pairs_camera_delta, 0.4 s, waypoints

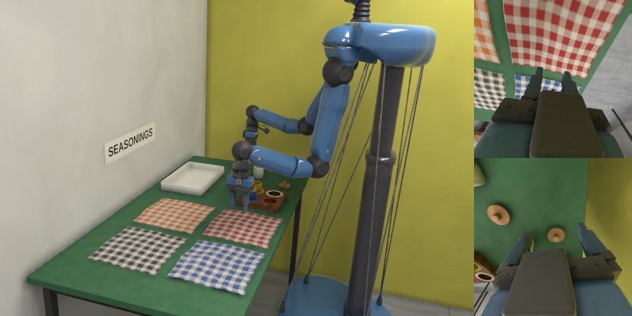R 75 -34 2391, -4 95 31, 29 -29 91, 94. L 7 185 1645, -5 95 32, 95 13 -27, 40. Base. Camera 1614, 4 -95 -31

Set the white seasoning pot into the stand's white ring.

R: position x=+12 y=+14 z=-34 grip=-6 | L: position x=+0 y=+0 z=+0 rotation rx=-0.1 ry=-0.2 rz=-0.1
